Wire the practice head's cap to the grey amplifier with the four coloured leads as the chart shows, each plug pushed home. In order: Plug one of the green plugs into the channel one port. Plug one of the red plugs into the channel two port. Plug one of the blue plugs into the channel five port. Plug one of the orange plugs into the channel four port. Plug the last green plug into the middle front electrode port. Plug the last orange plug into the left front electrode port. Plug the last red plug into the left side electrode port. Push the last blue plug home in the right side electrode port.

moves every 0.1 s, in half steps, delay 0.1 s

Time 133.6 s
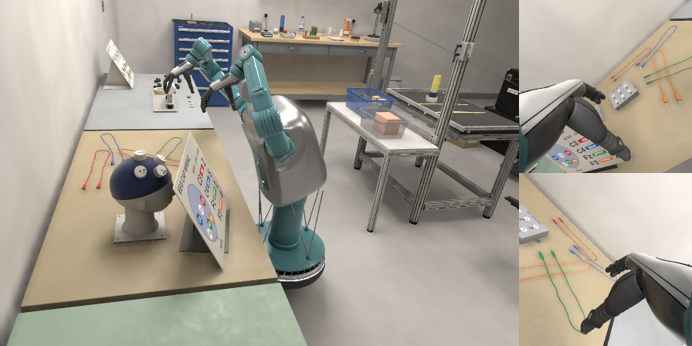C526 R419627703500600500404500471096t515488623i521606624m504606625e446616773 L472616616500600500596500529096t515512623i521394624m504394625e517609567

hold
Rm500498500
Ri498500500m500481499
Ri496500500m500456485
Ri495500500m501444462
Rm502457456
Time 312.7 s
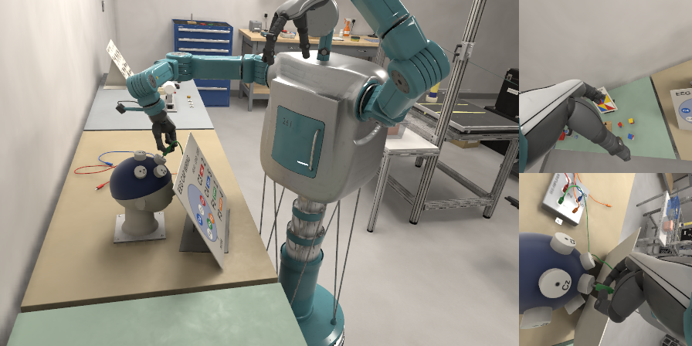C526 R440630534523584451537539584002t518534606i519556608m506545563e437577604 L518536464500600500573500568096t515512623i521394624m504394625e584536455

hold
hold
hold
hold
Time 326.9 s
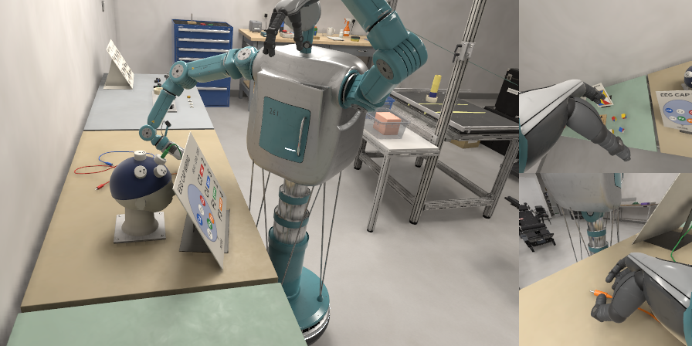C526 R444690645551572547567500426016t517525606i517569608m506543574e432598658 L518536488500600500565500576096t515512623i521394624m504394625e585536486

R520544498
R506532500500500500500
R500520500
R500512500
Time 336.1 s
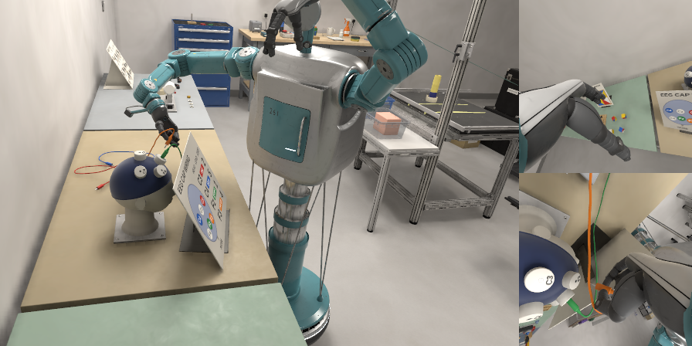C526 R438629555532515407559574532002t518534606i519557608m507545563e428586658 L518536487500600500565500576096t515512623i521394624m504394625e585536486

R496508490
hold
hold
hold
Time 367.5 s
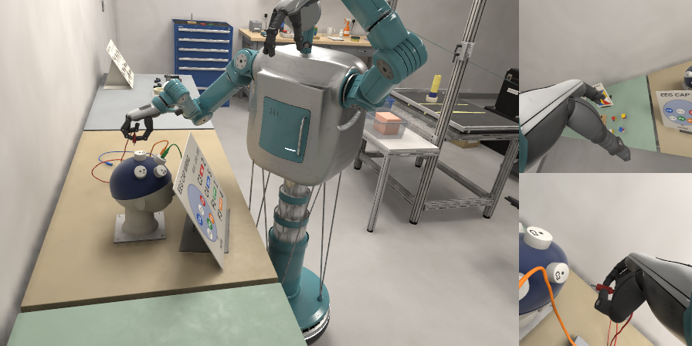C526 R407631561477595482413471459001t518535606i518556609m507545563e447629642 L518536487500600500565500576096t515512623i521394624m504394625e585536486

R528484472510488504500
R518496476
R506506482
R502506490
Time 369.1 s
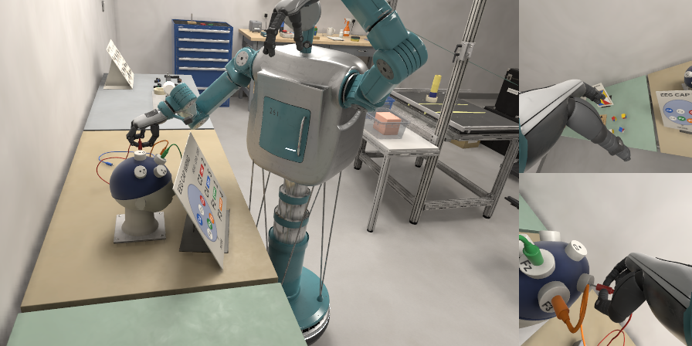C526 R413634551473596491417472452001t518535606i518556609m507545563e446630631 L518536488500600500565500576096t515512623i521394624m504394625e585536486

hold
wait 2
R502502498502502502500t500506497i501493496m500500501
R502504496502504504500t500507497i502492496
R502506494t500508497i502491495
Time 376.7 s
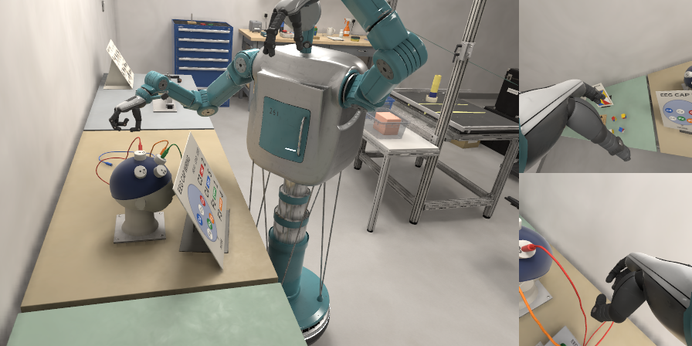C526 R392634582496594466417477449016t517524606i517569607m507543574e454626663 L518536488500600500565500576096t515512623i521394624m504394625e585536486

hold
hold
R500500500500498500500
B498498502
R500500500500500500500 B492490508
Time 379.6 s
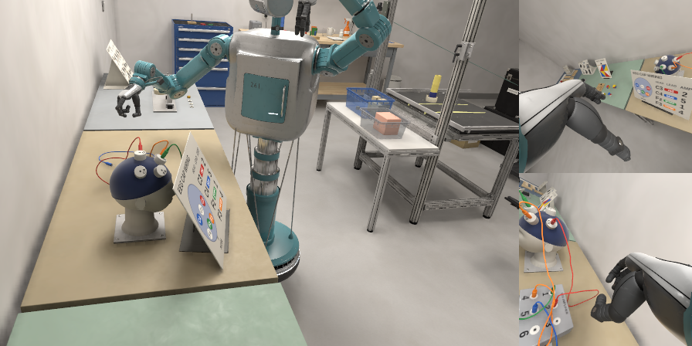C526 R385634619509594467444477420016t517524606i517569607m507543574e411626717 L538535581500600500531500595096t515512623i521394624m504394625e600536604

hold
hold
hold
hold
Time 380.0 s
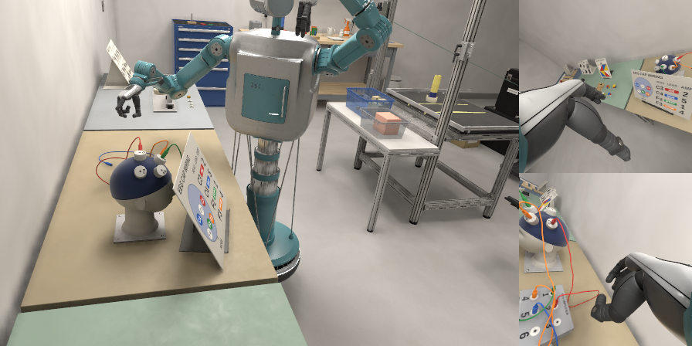C526 R386634618509594467444477420016t517524606i517569607m507543574e411626717 L538536580500600500531500595096t515512623i521394624m504394625e600536604

hold
hold
R500508500e500506500 L500508500e499508497
R500522500e497518501 L499522497e500520496
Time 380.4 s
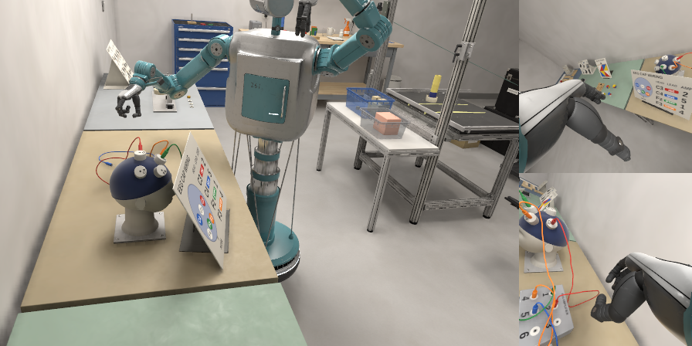C526 R386634618509594467444477420016t517524606i517569607m507543574e411626717 L538536580500600500531500595096t515512623i521394624m504394625e600536604

R501538498e497532501 L500536496e500534494
R499546497e497540501 L500546496e503542493
R498554499e501544503 L499554497e506546492
R500552500e501544503 L500554500e506546492
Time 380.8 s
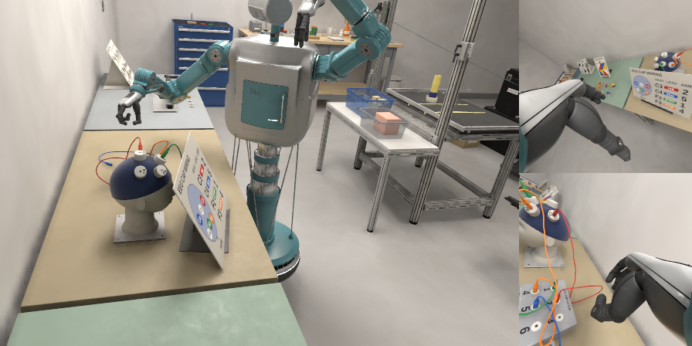C526 R386643618509594467444477420016t517524606i517569607m507543574e411633717 L538545579500600500531500595096t515512623i521394624m504394625e601543603

R500546500e500542500 L500546500e501542492
R500542500e498540499 L500540500503500499500e500538494
R500544500e498542499 L500542500e502538494
R500544500e499544497 L500544500500500500500e503540493
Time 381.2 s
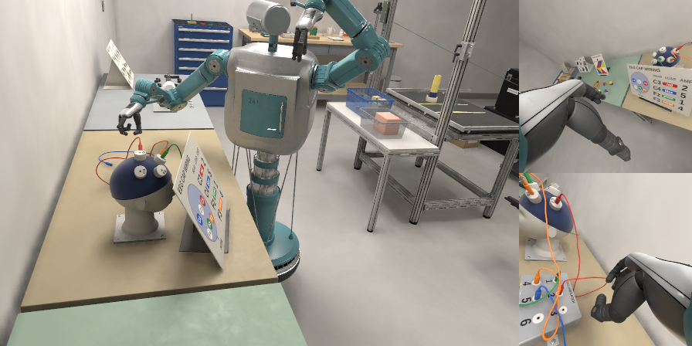C526 R386655618509594467444477420016t517524606i517569607m507543574e411644718 L538556579500600501531499595096t515512623i521394624m504394625e601554600

R500544500e499544497 L500544500e503542493
R500542500e498542499 L500542500e503540493
R499540502e498542499 L500542500e503538493
R499538502e498540499 L501538503e500536494
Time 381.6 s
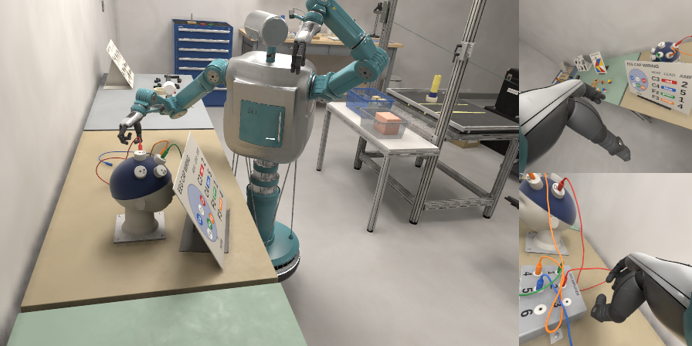C526 R385663618509594467444477420016t517524606i517569607m507543574e411652718 L538564579500600501531500595096t515512623i521394624m504394625e602561599

R502528501e494538498 L500528504e498532495
R502514501e494522498 L502512505e499518497
hold
hold
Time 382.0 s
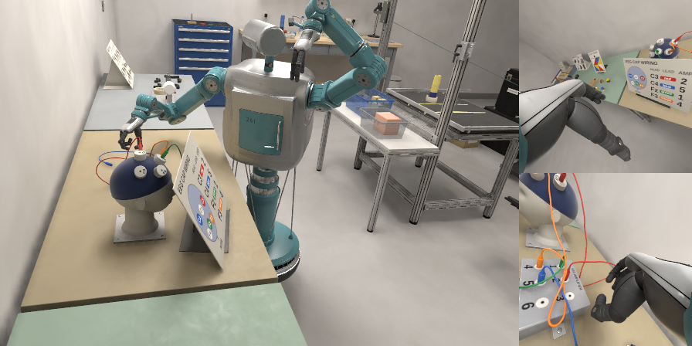C526 R386668618509594467444477420016t517524606i517569607m507543574e410659718 L538569580500600501531500595096t515512623i521394624m504394625e602567598

hold
L499504497500500500500
hold
R491504505499498497500 L500500500
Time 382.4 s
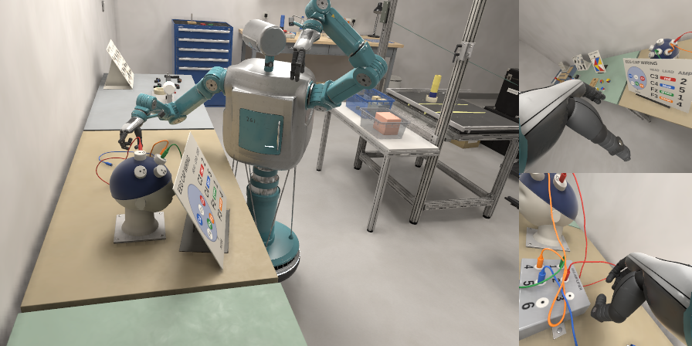C526 R386668618509594467444477420016t517524606i517569607m507543574e410659718 L538569580500600500531500595096t515512623i521394624m504394625e602567598

R472512514497496492500
R455520525497494486500
R440526534497492481500
R436528538496492479500
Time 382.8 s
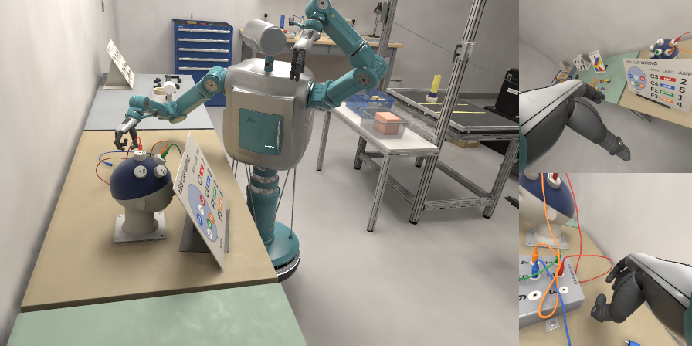C526 R379671622518592466445480419016t517524606i517569607m507543574e410658720 L538569580500600500531500595096t515512623i521394624m504394625e602567598

R436526538494492478500
R440524540496492479500
R444522540498492480500
R449518539498494480500
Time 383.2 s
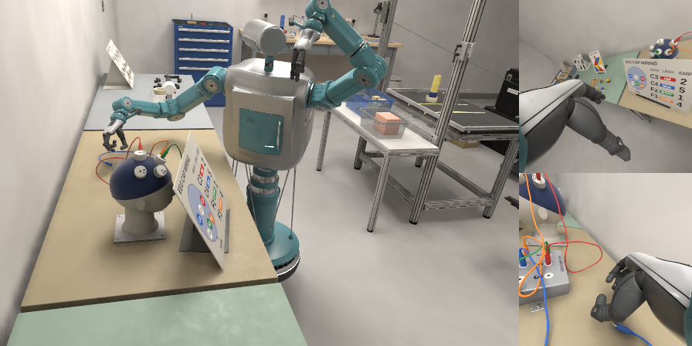C526 R365677632536586464448486416016t517524606i517569607m507543574e408655720 L538569580500600500531500595096t515512623i521394624m504394625e602567598

R451516538500494480500
R456516538500494480500
R463516537501496481500
R468516534501496483500
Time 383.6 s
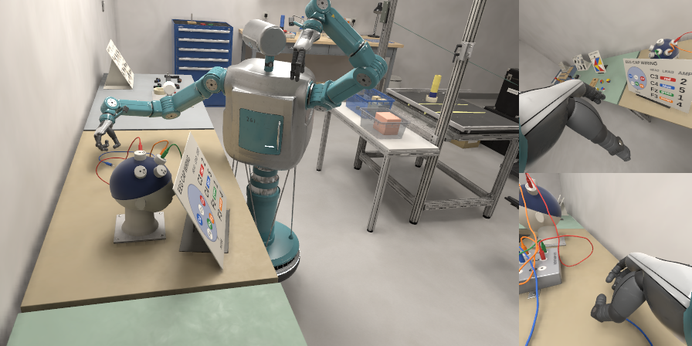C526 R357680640550579465450493414016t517524606i517569607m507543574e403652716 L538569580500600500531500595096t515512623i521394624m504394625e602567598

R472516532502496486500
R477522529502498486500
R483526525503498488500
R489526517501498492500
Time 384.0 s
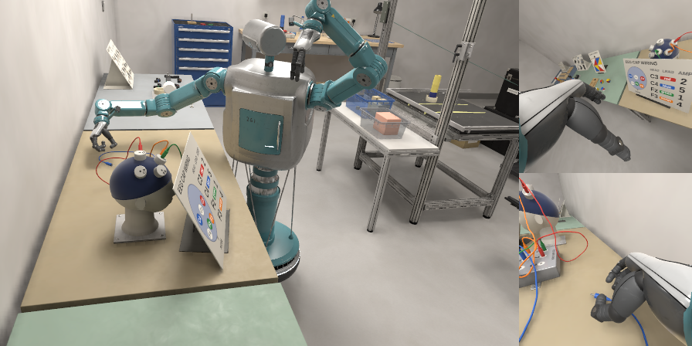C526 R352684647560573466452499412016t517524606i517569607m507543574e399648711 L538569580500600500531500595096t515512623i521394624m504394625e602567598

R495522507502500496500
R499516502
R500508500
hold
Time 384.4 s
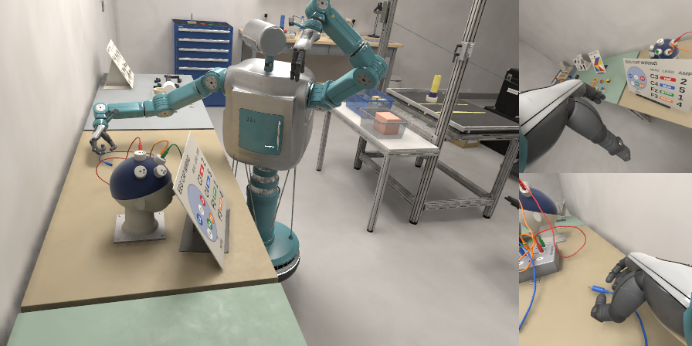C526 R351687648561572466452500412016t517524606i517569607m507543574e398648709 L538569580500600500531500595096t515512623i521394624m504394625e602567598

hold
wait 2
R506504476
R512512455
R512528455
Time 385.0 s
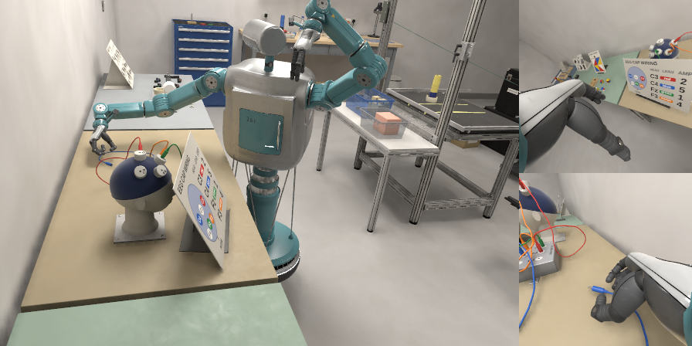C526 R352688644561572467452500412016t517524606i517569607m507543574e399649707 L538569580500600500531500595096t515512623i521394624m504394625e602567598

R508544466500498500500
R505542483
R500530494
R500520500
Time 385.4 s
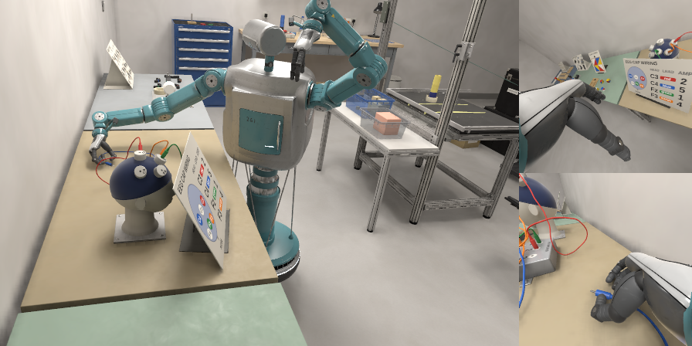C526 R354696638561572467453500412016t517524606i517569607m507543574e399651701 L538569580500600500531500595096t515512623i521394624m504394625e602567598

R500512500
R500508500
hold
hold
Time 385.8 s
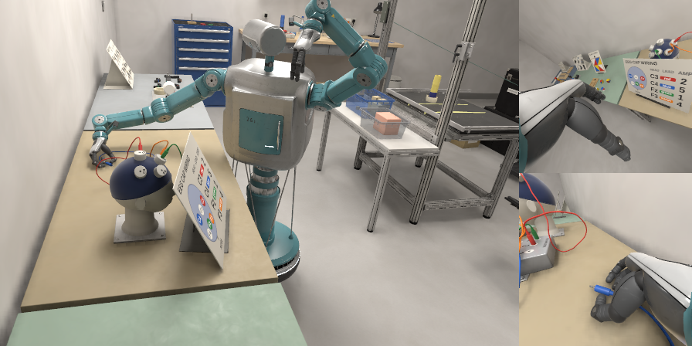C526 R354698638561572467453500412016t517524606i517569607m507543574e399651700 L538569580500600500531500595096t515512623i521394624m504394625e602567598

hold
Ri500501501
Rt499501500
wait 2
Rt500505500i500496500
hold
Ri500495500
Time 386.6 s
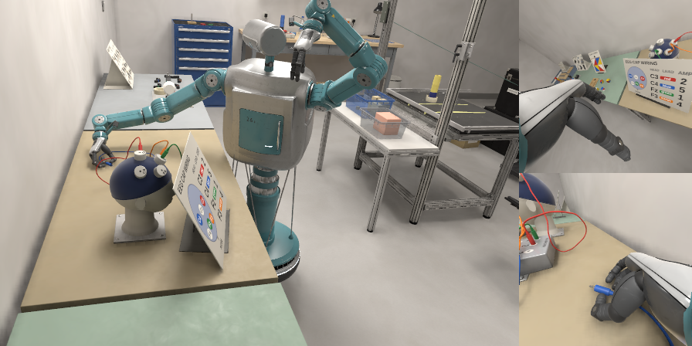C526 R354698638561572467453500412012t518528606i518566607m507543574e399651700 L538569580500600500531500595096t515512623i521394624m504394625e602567598

Ri501496500
Rt500502500i501496500
Ri500496500
Rt499503500i500496500
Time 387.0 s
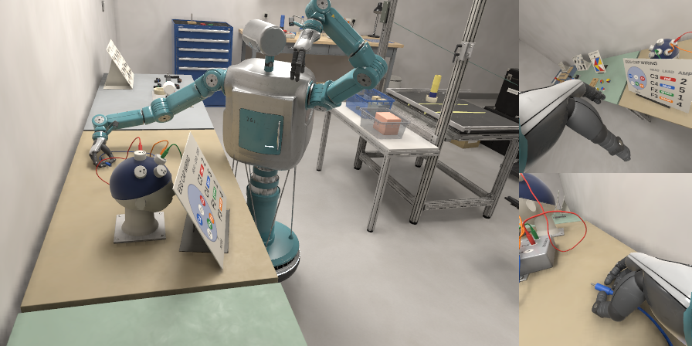C526 R354698638561572467453500412007t518530606i518562607m507543574e399651700 L538569580500600500531500595096t515512623i521394624m504394625e602567598

Rt499503500i500496501
Rt499504500i500496501
Ri500496500
Rt500501499i500499499
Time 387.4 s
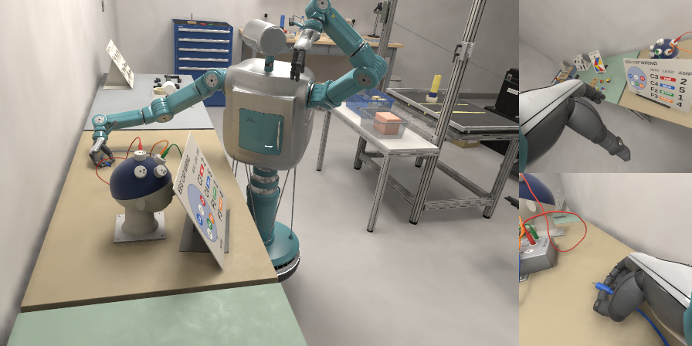C526 R354698638561572467453500412003t518533607i518558608m507543574e399651700 L538569580500600500531500595096t515512623i521394624m504394625e602567598

Rt500504497i501496497m500500498
Rt501507496i502493495m500500497
Rt501508496i502492496m500500497
Rt500509496i501491496m500500497
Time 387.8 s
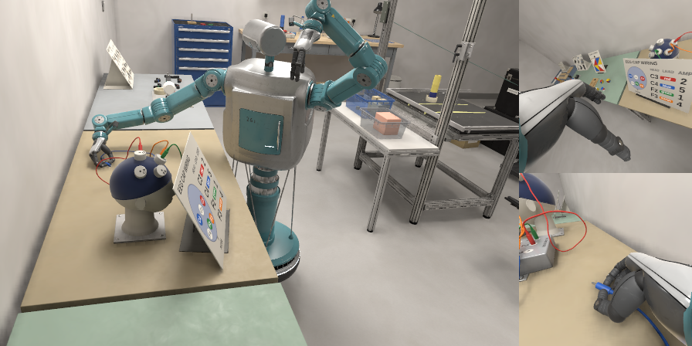C526 R354698638561572467453500412002t518534606i519558607m507544572e399651700 L538569580500600500531500595096t515512623i521394624m504394625e602567598

R502500501m500500497
R500496500m500500497
R500490500m500500497
R500480500t501504499i501495497m500500497
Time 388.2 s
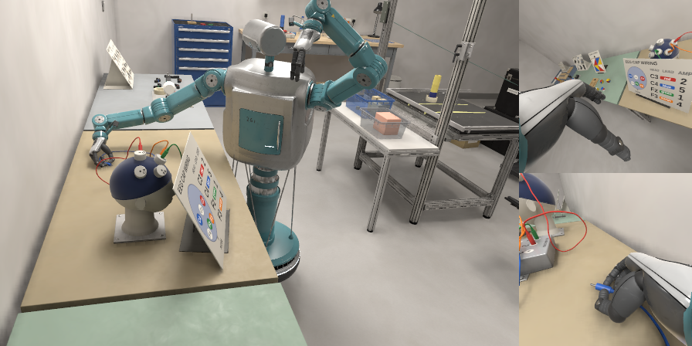C526 R354697638561572467453500412000t517535605i518557608m507544568e399651701 L538569580500600500531500595096t515512623i521394624m504394625e602567598

R500472500t501502500i501497498m500500497
R500466500m500500497
R500464500
R500466500m500501498
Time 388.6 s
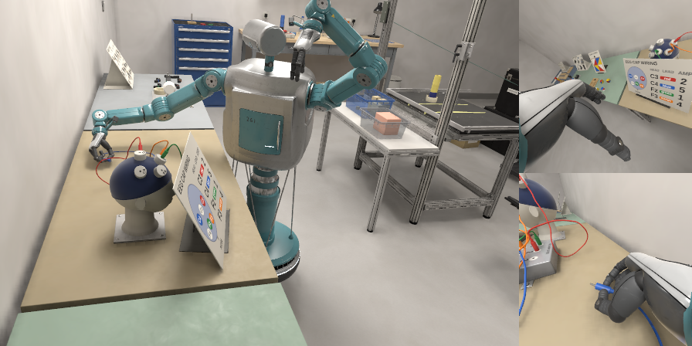C526 R354690638561572467453500412001t518534606i519557608m507544564e399650704 L538569580500600500531500595096t515512623i521394624m504394625e602567598

R500474500
R500486500t501504499i501495498
R500494500
hold
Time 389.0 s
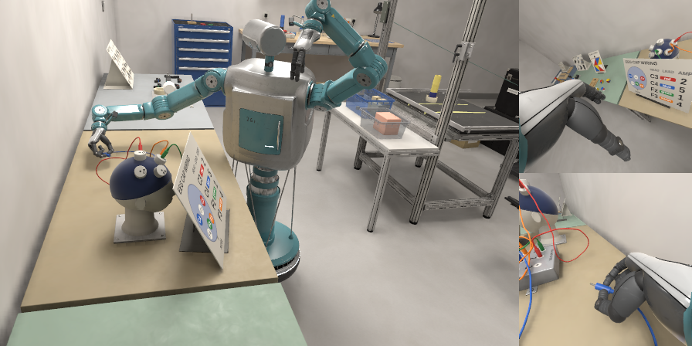C526 R354687638561572467453500412001t518534606i519557608m507545563e398649705 L538569580500600500531500595096t515512623i521394624m504394625e602567598

hold
hold
R500494500
R500482500
R503456499501498507500
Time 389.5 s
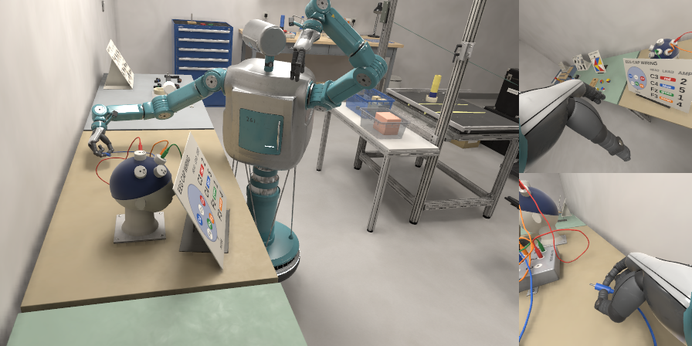C526 R354686638561572467453500412001t518534606i519557608m507545563e398649705 L538569580500600500531500595096t515512623i521394624m504394625e602567598

R503432497501494518500
R503420497501490524500i500495497
R503418497503486525500t501505498i500494496
R503418497504486526500t502506498i501493496
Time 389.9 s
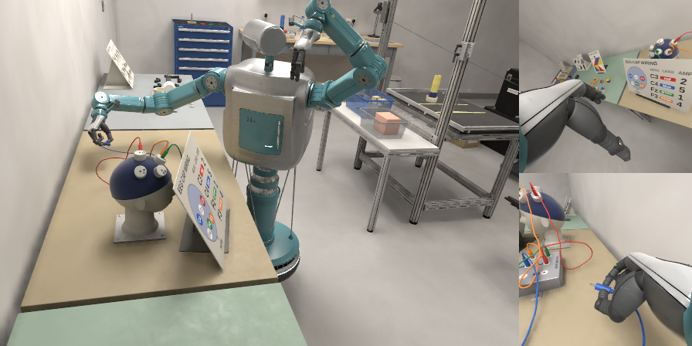C526 R354669638551582473459495409001t518534606i518557608m507545563e397644711 L538569580500600500531500595096t515512623i521394624m504394625e602567598

R503422497506486526500t502507497i502492495
R504426500506486526500t502508496i502491495
R506428500506484526500t502509496e484456508
R507430499508484527500t501508497
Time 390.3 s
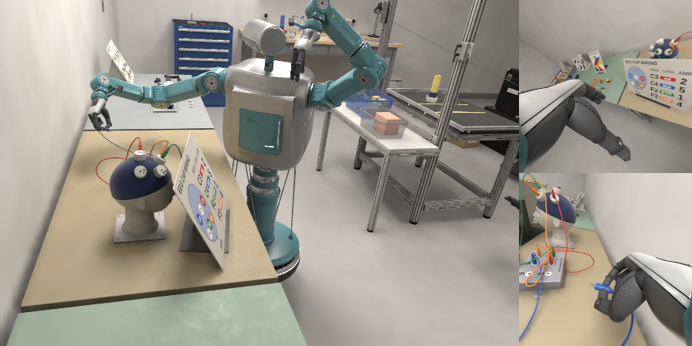C526 R354653638536592482471492405001t518535606i519556608m507545563e393636713 L538569580500600500531500595096t515512623i521394624m504394625e602567598

R507434499509482525500t501507497i501492495
R509438499510482524500t501504499i500495497
R509442499512482524500t501503499
R512444498512482524500
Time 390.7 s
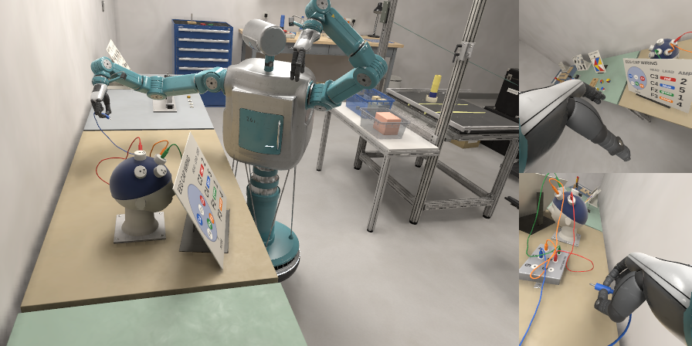C526 R355640638519598493485496401001t518534606i518556608m507545563e390626713 L538569580500600500531500595096t515512623i521394624m504394625e602567598

R513446499514480523500
R513450499515478521500
R513452499513478521500
R516458498513478521500
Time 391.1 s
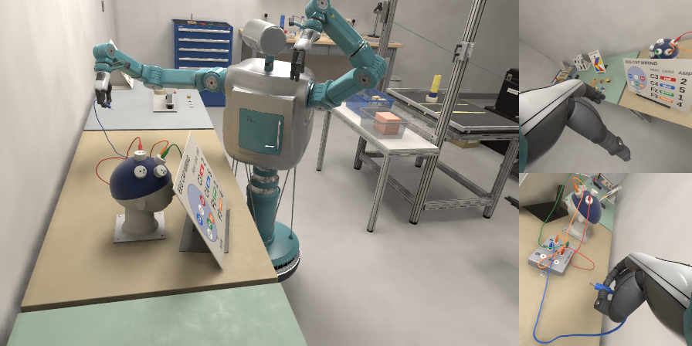C526 R358629638502600505500505400001t518534607i518556608m507545563e388614712 L538569580500600500531500595096t515512623i521394624m504394625e602567598

R519460497514478519500
R519464495514476519500
R519468495512474518500
R520474493513474516500
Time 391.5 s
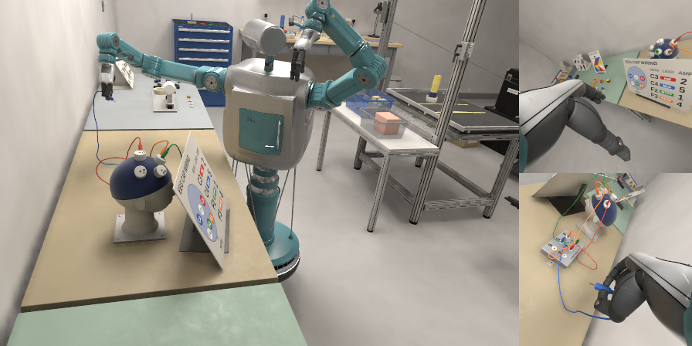C526 R361622638488598513514515402001t518534607i518556608m507545563e387604711 L538569580500600500531500595096t515512623i521394624m504394625e602567598

R523478492514474514500
R524480490514474514500
R524484488512472514500
R525488487512472514500
